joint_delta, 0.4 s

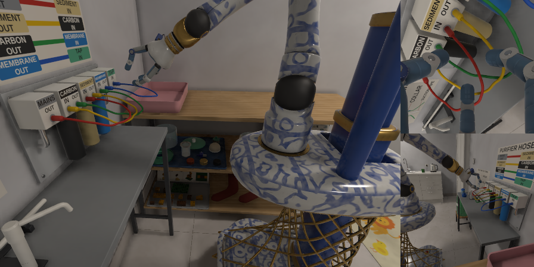R joints 109 21 108 131 -91 14 -106, 546 -69 1082, 81 -3 -59, -59 -2 -81, 47, tips 0 -31 147, 27 16 147, -27 16 147. Torso joints 495. Base. Camera 297 602 1226, 5 -89 -46, -100 -6 1

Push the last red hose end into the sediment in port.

R543551556517552538434501t500500500i500500500m500500500 B500500500
